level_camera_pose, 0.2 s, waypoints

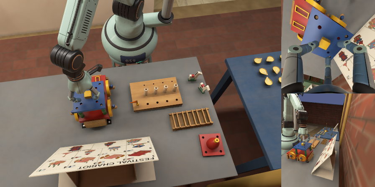R -231 763 391, -1 100 1, 16 1 -99, 57, tips 0 -36 147, 32 18 146, -32 18 146. Base. Camera 968, -1 89 46, 100 1 0
R442691348499600501516501401057t500500500i500500500m500500500 B500500500

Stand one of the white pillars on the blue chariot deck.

R445682349500600500516500401036t500512500i490494500m510495500
